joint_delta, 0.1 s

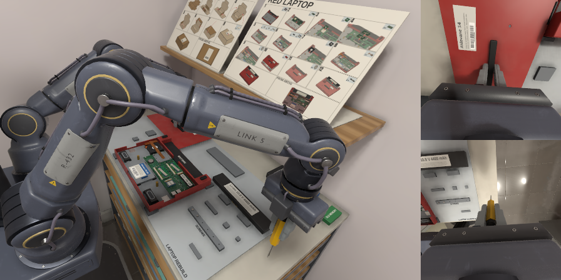R joints 0 28 -44 67 4 79 -39, 464 -495 203, 1 0 -100, 1 -100 0, 16. L joints -6 58 -21 57 -2 65 -93, 631 250 30, 0 0 -100, -100 -1 0, 13. Torso joints 457. Base. Camera 134 -632 620, 53 64 -55, 81 -58 10

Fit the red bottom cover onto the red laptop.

R500500500500500500500484 L497492500496498513501487 B500500500
